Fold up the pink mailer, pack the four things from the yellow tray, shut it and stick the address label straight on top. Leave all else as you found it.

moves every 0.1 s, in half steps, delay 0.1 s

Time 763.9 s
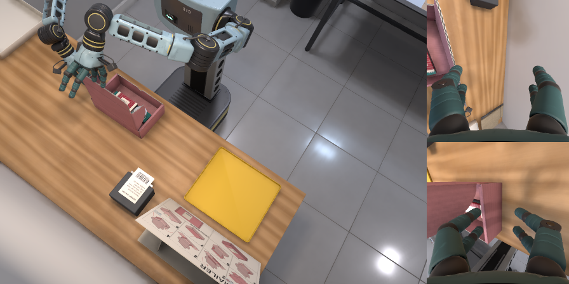C567 R400783428548582468432558546054t518465631i519535631m481535631r481465631e378729522 L419719382468581451455441433112t519566632i519434631m481434631r481566631e509699407

hold
hold
R504514479 L502502499
R505528461 L498506496
R504536459 L498508494
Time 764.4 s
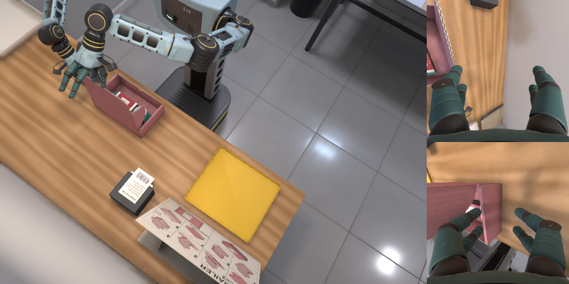C567 R401784427548582468432558546054t518465631i519535631m481535631r481465631e378729522 L418719382468581451455441433112t519566632i519434631m481434631r481566631e509699407

R502536475 L498512494502502499500
R501532493 L503522501506502498500
R503528501 L510532513508502494500
R503520503 L527536536512500493500
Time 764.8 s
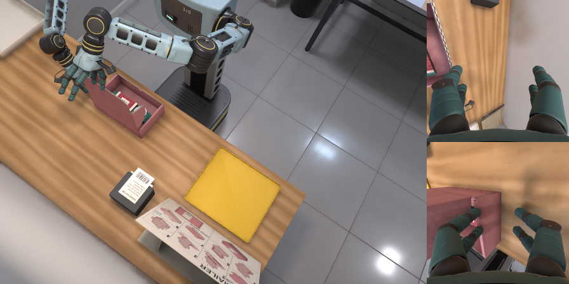C567 R401789423548581468432558546056t518463631i519535631m481535631r481464631e379731516 L418722381468582452454443432112t519566632i519434631m481434631r481566631e508700407

Rt500502500i500498500m500498500r500503500 L543536560514500492500
R504516500t500507499i500491499m500491499r500511499 L556536574512500493500
Rt500508499 L561538580510500493500
L561544580508500494500m500499500
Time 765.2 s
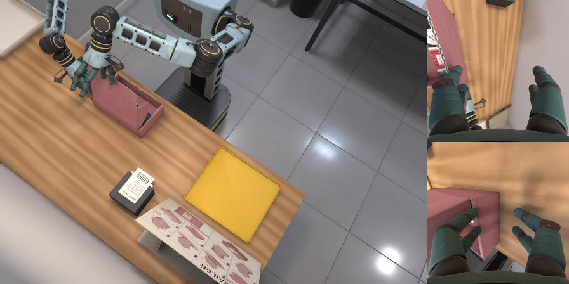C567 R400790423549580466433559545054t518461631i519532630m481532631r481462630e379732516 L424728391471586457452449429112t519566632i519434631m481435631r481566631e512702403

Rr500511500 L558552579508500494500
Rt500507500 L554560575508500494500
L551568572
Rt500506500i500501500m500501500r500510500 L548576566505500496500m500498499
